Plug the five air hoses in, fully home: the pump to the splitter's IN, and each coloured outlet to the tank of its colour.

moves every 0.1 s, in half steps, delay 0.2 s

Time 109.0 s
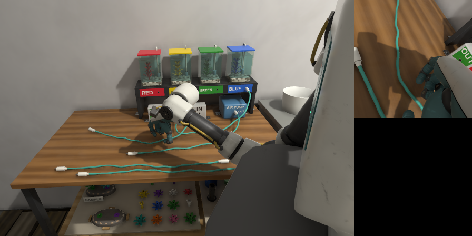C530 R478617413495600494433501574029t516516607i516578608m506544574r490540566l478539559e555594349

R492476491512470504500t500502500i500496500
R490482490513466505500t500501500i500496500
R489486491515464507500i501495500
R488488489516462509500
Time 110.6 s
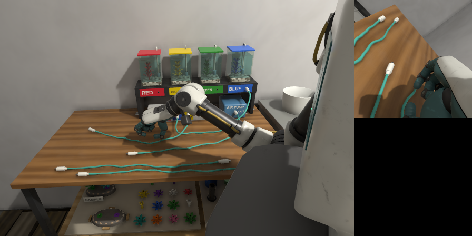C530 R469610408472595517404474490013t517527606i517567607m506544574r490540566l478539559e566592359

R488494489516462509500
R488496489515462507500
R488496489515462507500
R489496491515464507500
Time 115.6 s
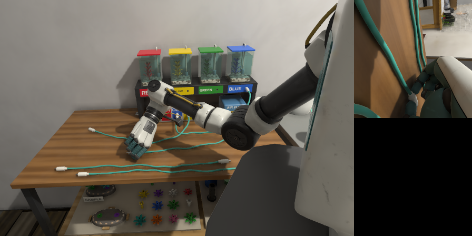C530 R454620397433574495508500400006t517529606i519555607m506544574r490540566l478539559e540580372

Rt501504499i501498499m500500499r500500499l501500499
Rt501507497i501496497m500500497r500500497l501500497
Ri501495497
R503496498i501493498m500500497r500500497
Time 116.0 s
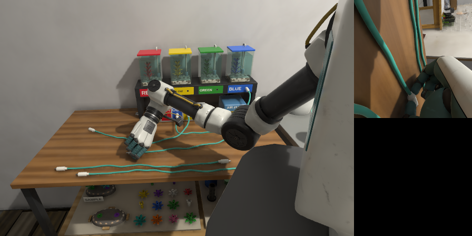C530 R454620397433574495508500400005t517530606i519555607m506544574r490540566l479539559e540580372

R503488498t500504498m500500497r500500497l501500498
R502480496i501492497m500500497l501500498
R501474497t500501498i501494497m500500497r500500497l500500498
R501472497t500500498i500496497m500500497r500500497l500500498
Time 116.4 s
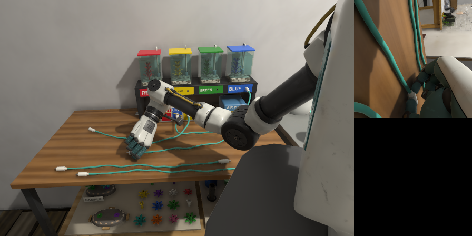C530 R454619398434575495508500400002t518533607i519556609m506544569r490540562l479539556e540580372

R501474497r500501498l500501498
R501482497l500501499
R501490497r499502500
hold
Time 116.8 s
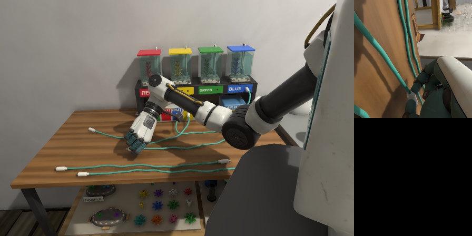C530 R454615397433574495508500400003t518531606i519555608m506544566r490540559l479540553e541580372

hold
R504482509499508498500t499504498i501494497m500500501l500500501
R506470520499516496500t500507497i502491495m500501500l500501500
R510470532499524491500t500508496m500501498r500501498l500501499
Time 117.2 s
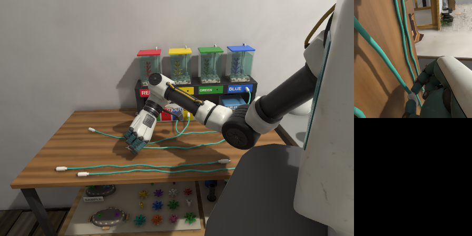C530 R454614398434575495507500400003t518531606i519555608m506544566r490542559l478540553e540580372

R512480538499530491500t500507496i502490494l500501498
R512486545498534489500m500500497r500501498
R513490547498536489500m500500498r500501498
R513494547499536488500
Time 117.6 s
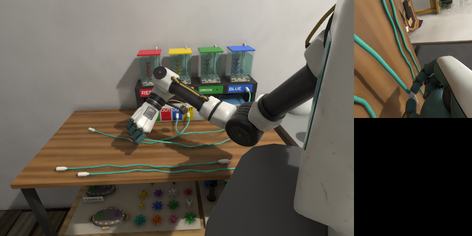C530 R457610406439579507487499401003t518533607i519556609m506545564r490543557l478542552e545580376

R513498544500536490500
R514498541500534490500
R512498538499530491500
R507498524500520493500
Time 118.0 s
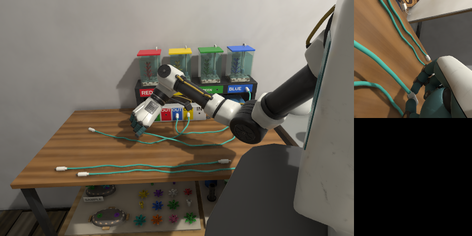C530 R459610415447583519466500406003t518533607i519556609m506545563r490543556l478542552e547580377

R503498508501508497500
hold
hold
hold
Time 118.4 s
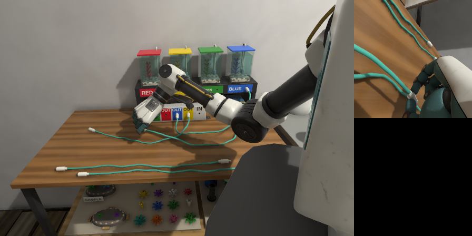C530 R461610420453585524455501411003t518533607i519556609m506545563r490543556l478542551e548579378

B497500501
B488499505
B475497511
B462495517
B451493522
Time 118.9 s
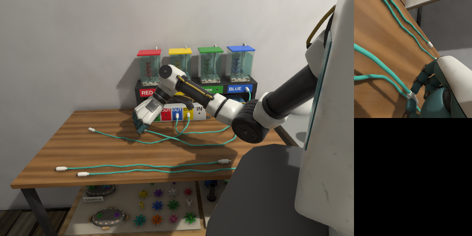C530 R461611418453585524456501410003t518533607i519556609m506545563r490543556l478542551e552580376

B444492525
B438491527
R497498499 B436491528
B436491528
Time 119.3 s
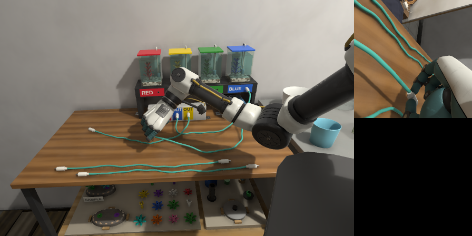C530 R474610403451585521462501407003t518533607i519556609m506545563r490543556l478542551e567580367

B440492527
B447493524
B456494520
B465495515
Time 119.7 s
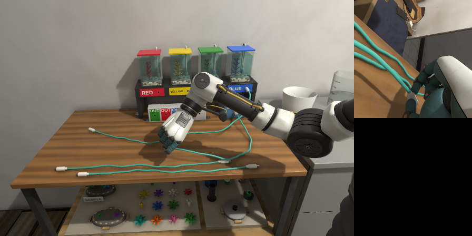C530 R490610386449585517470501405003t518533607i519556609m506545563r490543556l478542551e584579358

B477497510
hold
hold
hold
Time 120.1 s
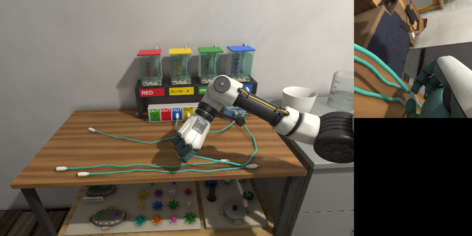C530 R498610379449584515473501404003t518533607i519556609m506545563r490543556l478542551e591579355

hold
hold
hold
hold
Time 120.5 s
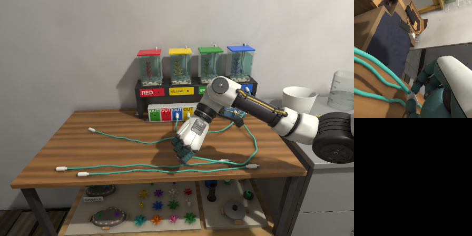C530 R497610379449585515474501404003t518533607i519556609m506545563r490543556l478542551e591579355

hold
hold
R504498517500510500500
R509496535500522500500
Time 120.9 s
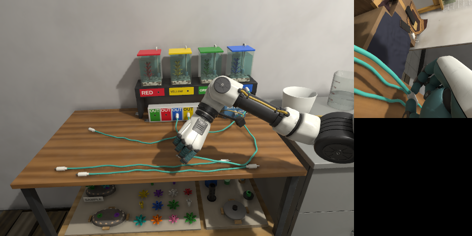C530 R497610379449585515474501404003t518533607i519556609m506545563r490543556l478542551e592579355

R515496550499532503500
R513496554498536504500
R515500557498538504500
R514498559498538504500
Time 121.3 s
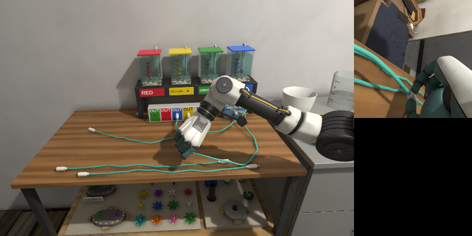C530 R499610385451585521462500408003t518533607i519556609m506545563r490543556l478542551e595579357

R516498559499538506500
R515496557499538506500t499506496i502489493l500500499
R516498559499538506500
R518498561497538507500
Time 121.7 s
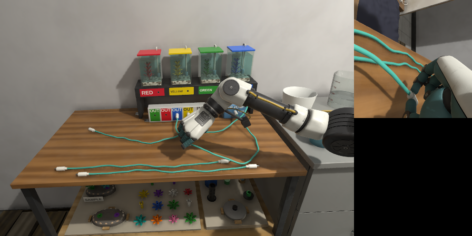C530 R501610398455584531439497421003t518533607i519556609m506545563r490543556l478542551e601579360

R522498563497538507500
R522498563498538508500
R522498563498538511500
R523500562498538511500t499507495i503488492l501500500
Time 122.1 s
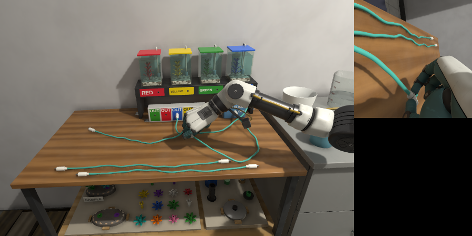C530 R505611411462583540421493440003t518533607i519556609m506545563r490543556l478542551e607579363

R524498563498536511500t499509494i503486491
R525498565501536512500t499506496i503489493
R525500565501536512500
R525500565502536513500t499507495i503488492
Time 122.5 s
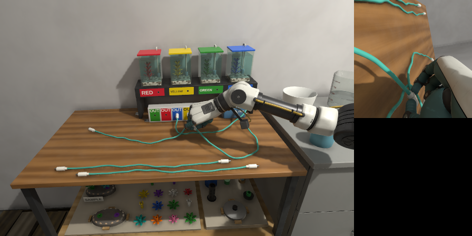C530 R510611426468581549408484465003t517533607i518556609m506545563r490543556l478542551e611578365

R524500563502534513500t499509494i503486491
R521502558502530511500t500511493i504485489
R515500550502520506500t500513492i504483488
R509500538502510503500t501515491i504482486
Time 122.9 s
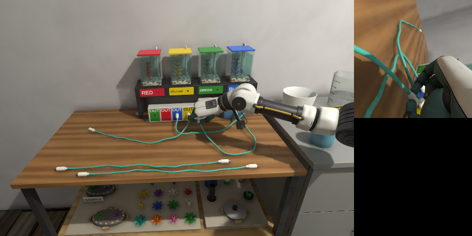C530 R515612438473579555404477485003t517533607i518556609m506545563r490543556l478542551e612578365

R506498523t501514491i504482487
Rt500509494i503486490m500501499r500500499
Rt499506496i502489493
hold
